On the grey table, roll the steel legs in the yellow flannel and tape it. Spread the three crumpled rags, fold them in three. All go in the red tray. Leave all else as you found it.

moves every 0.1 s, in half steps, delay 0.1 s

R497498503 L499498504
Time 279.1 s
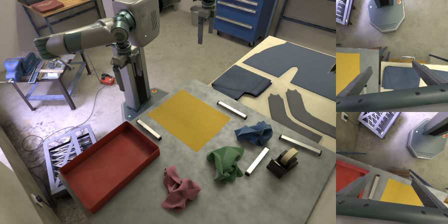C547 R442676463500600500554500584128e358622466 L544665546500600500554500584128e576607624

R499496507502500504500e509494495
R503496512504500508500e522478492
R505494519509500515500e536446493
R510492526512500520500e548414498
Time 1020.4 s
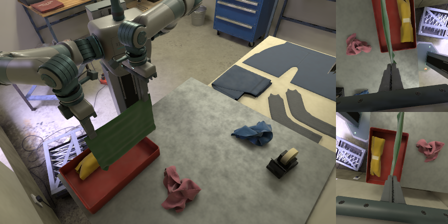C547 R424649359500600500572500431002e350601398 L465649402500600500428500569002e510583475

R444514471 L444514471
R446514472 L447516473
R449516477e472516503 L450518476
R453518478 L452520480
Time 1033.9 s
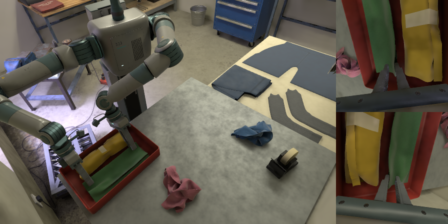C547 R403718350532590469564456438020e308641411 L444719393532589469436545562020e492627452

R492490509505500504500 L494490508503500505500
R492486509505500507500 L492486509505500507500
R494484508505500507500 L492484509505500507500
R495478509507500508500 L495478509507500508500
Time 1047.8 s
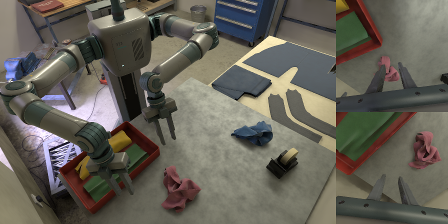C547 R451691327521595478597477493037e363624387 L489690381519593467587500550037e532619467

R527504496511544496500e552494496 L524504502496514499500
R527506498511544496500 L524504502496514499500
R527506498511544496500 L521504499497516497500
R528508500511546496500 L521506499498516499500
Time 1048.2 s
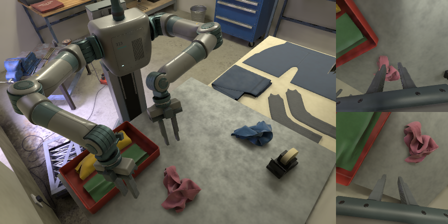C547 R456693326518596480590476464037e372623386 L493691381516592464591501542038e538620471

R528508497511546496500 L520508498498514499500
R530510498511546496500 L522508498497514500500
R530510498511544496500 L522508498496514499500
R531508499511544496500 L522508498496516499500
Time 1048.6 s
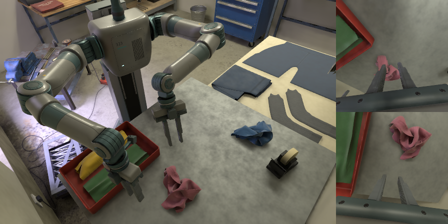C547 R460695325515597482577477440037e380624385 L497693380513591461594501534038e541622473

R531508499511544496500 L520508498496516499500
R531510499511546496500 L521508496497514497500
R531512499511546496500 L519508495497514500500
R530510498511544496500 L519510495498514499500
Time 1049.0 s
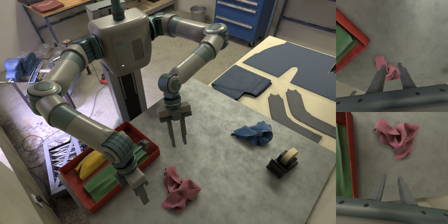C547 R466697324513598485558480421037e389625385 L500695379510590459597500525038e545624474

R526508500510538498500 L518508497497512500500
R522506502507528498500 L514506498497510500500
R513502503504518498500
L502500501498504499500
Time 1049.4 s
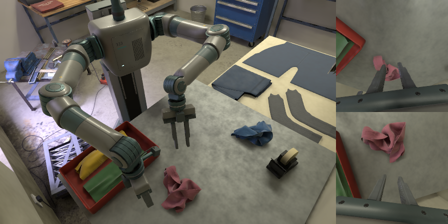C547 R469699324512599488541484410037e394627386 L503696378508590457598501519038e547626476

R500496503
hold
hold
hold
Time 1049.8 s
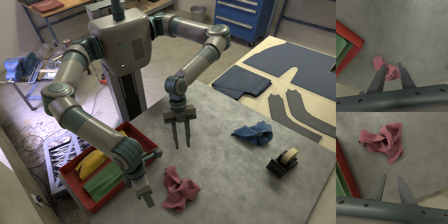C547 R470699324512599488537484409037e395627386 L503696377507590456598500517038e547626476

R506504505502502501500 L506494512502496501500
R514510508502502504503 L511490524502492501500
R523522513505504507500 L518484538504486501500
R533528516508506509500 L527482550504482501500
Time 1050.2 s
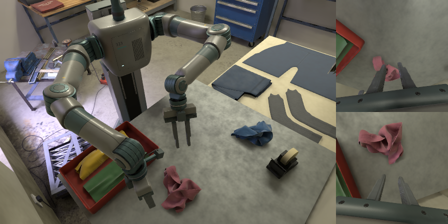C547 R471700324511599489537486408040e397628386 L504696379508590457598500520038e548626477

R535534518510508510500 L529480557506478502500
R535536518510510510504 L529480559506478502500
R530534517510510510500 L529478559506478502500
R529534515510508510500 L526478560506478502500
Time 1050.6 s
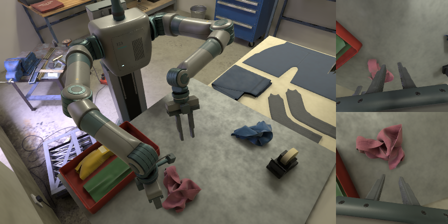C547 R477706326505600495533493406044e409632388 L509693388512591461595501531038e552622481

R526532516508506509500 L528478558507474503500
R522534515507506508500 L529478559509470505500
R517532514 L529478559511466506500
R513532513 L526478560512464507500
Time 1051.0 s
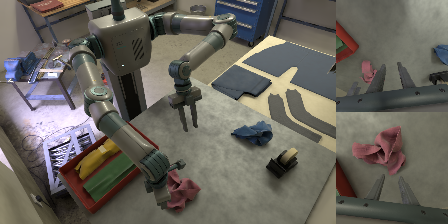C547 R482712327500600500529500404044e425639393 L514689397516593467589501546038e555619485

R507532513 L526478560512462507500
R504530511 L525478558512462507500
R500524510 L521482550511466506500
R500518510 L516486538509474505500
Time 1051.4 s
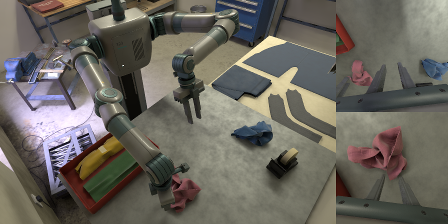C547 R484717328500600500529500404044e432644397 L518686407518596477577501564038e558616489

R500510510 L511490524506484502500
hold
hold
hold
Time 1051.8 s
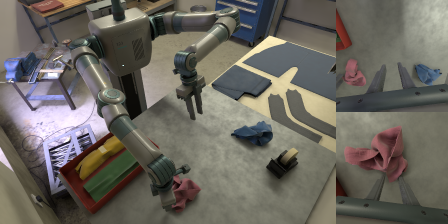C547 R485720328500600500529500404044e434646398 L520685410518597482571500571038e558614491

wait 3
R494496508 L497498500
hold
L497500500
hold
hold
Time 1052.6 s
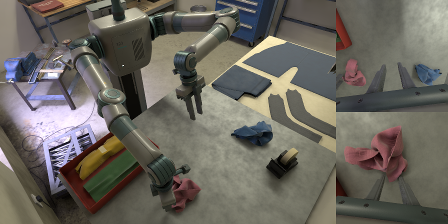C547 R484719328500600500529500404044e434646398 L520685410518597482571500571038e558614491

hold
R492506509
R488514511
R487520510
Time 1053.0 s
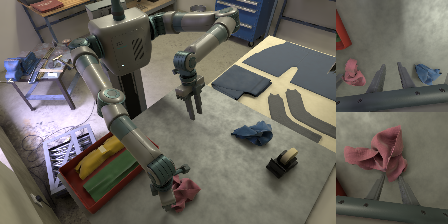C547 R484720328500600500529500404044e434646398 L520685410518597482571500571038e558614491

R488518508
R492514507
R495510509
hold
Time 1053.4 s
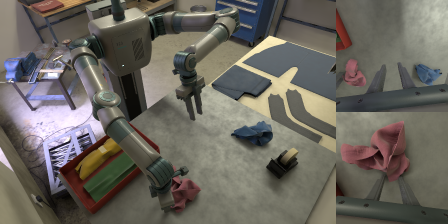C547 R483724328500600500529500404044e430647395 L520685410518597482571500571038e558614491

hold
hold
hold
hold
hold
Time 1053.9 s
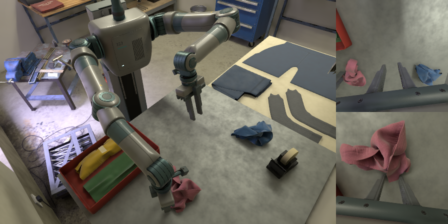C547 R483724329500600500529500404044e429647395 L520685410518597482571500571038e558614491

R497498507
R497500507
R497502507
R495502506500500500496
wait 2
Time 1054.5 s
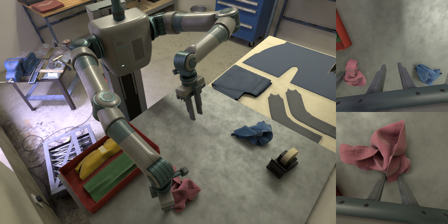C547 R483725328500600500529500404040e430648395 L520685410518597482571500571038e558614491

R497500507
R497502507500500500494
hold
hold
